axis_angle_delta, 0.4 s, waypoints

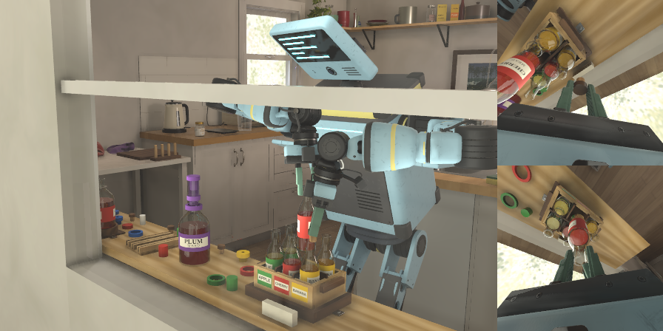R 390 73 293, 13 17 -98, -75 66 2, 25. L 481 168 228, 13 -16 -98, 78 62 1, 25. Base. Camera 1446 905 599, -70 -69 -18, -71 71 0

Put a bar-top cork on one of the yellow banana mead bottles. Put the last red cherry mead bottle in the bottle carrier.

right position: -0.1 -0.3 -6.4; gripper: 1.2
left position: 0.0 0.0 0.2; rotation: -0.35 -0.89 0.30 0.1; gripper: 1.9
base: 0.0 0.0 0.0
